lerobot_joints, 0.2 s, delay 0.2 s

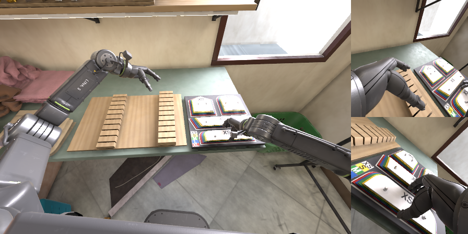R joints 48 62 -70 119 38 -55 58, 483 -204 52, -1 10 -99, 99 16 1, 59, tips 12 3 105, 17 75 106, 3 75 105, -11 75 102, -23 75 92. L joints 59 42 -47 85 -93 63 -139, 604 134 212, -23 -71 -67, -97 13 19, 81, tips 12 10 103, 20 -87 105, 6 -90 105, -8 -34 55, -18 -33 50. Torso joints 717. Base. Head 4 51. Camera 130 5 582, 63 5 -78, 8 -100 0
{"right_j1.pos": 48.1, "right_j2.pos": 62.5, "right_j3.pos": -70.3, "right_j4.pos": 119.0, "right_j5.pos": 37.6, "right_j6.pos": -54.8, "right_j7.pos": 57.7, "right_grip.pos": 74, "right_thumb_x.pos": 12.4, "right_thumb_y.pos": 3.1, "right_thumb_z.pos": 104.8, "right_index_x.pos": 17.3, "right_index_y.pos": 75.0, "right_index_z.pos": 105.7, "right_middle_x.pos": 3.3, "right_middle_y.pos": 74.9, "right_middle_z.pos": 105.4, "right_ring_x.pos": -10.8, "right_ring_y.pos": 75.3, "right_ring_z.pos": 102.0, "right_little_x.pos": -22.6, "right_little_y.pos": 74.9, "right_little_z.pos": 91.7, "left_j1.pos": 58.6, "left_j2.pos": 41.6, "left_j3.pos": -46.5, "left_j4.pos": 84.6, "left_j5.pos": -92.8, "left_j6.pos": 63.2, "left_j7.pos": -139.5, "left_grip.pos": 100, "left_thumb_x.pos": 12.3, "left_thumb_y.pos": 10.1, "left_thumb_z.pos": 103.3, "left_index_x.pos": 19.8, "left_index_y.pos": -87.5, "left_index_z.pos": 104.9, "left_middle_x.pos": 5.6, "left_middle_y.pos": -89.5, "left_middle_z.pos": 105.2, "left_ring_x.pos": -8.4, "left_ring_y.pos": -33.5, "left_ring_z.pos": 55.5, "left_little_x.pos": -18.0, "left_little_y.pos": -32.9, "left_little_z.pos": 49.7, "t1.pos": 717.2, "forward.pos": 0.0, "left.pos": 0.0, "turn_left.pos": 0.0, "pan.pos": 4.4, "tilt.pos": 51.0}

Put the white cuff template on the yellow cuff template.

{"right_j1.pos": 54.8, "right_j2.pos": 68.6, "right_j3.pos": -65.2, "right_j4.pos": 127.3, "right_j5.pos": 49.3, "right_j6.pos": -62.1, "right_j7.pos": 54.9, "right_grip.pos": 97, "right_thumb_x.pos": 12.4, "right_thumb_y.pos": -8.4, "right_thumb_z.pos": 104.3, "right_index_x.pos": 17.3, "right_index_y.pos": 85.4, "right_index_z.pos": 105.7, "right_middle_x.pos": 3.3, "right_middle_y.pos": 87.3, "right_middle_z.pos": 105.4, "right_ring_x.pos": -10.8, "right_ring_y.pos": 86.2, "right_ring_z.pos": 102.0, "right_little_x.pos": -23.3, "right_little_y.pos": 85.4, "right_little_z.pos": 86.8, "left_j1.pos": 58.6, "left_j2.pos": 41.6, "left_j3.pos": -46.5, "left_j4.pos": 84.7, "left_j5.pos": -92.8, "left_j6.pos": 63.2, "left_j7.pos": -139.4, "left_grip.pos": 100, "left_thumb_x.pos": 12.3, "left_thumb_y.pos": 10.4, "left_thumb_z.pos": 103.5, "left_index_x.pos": 19.9, "left_index_y.pos": -89.6, "left_index_z.pos": 104.7, "left_middle_x.pos": 5.5, "left_middle_y.pos": -89.7, "left_middle_z.pos": 105.1, "left_ring_x.pos": -8.4, "left_ring_y.pos": -33.5, "left_ring_z.pos": 55.5, "left_little_x.pos": -17.4, "left_little_y.pos": -33.0, "left_little_z.pos": 49.0, "t1.pos": 717.2, "forward.pos": 0.0, "left.pos": -0.1, "turn_left.pos": 0.0, "pan.pos": 4.5, "tilt.pos": 51.0}
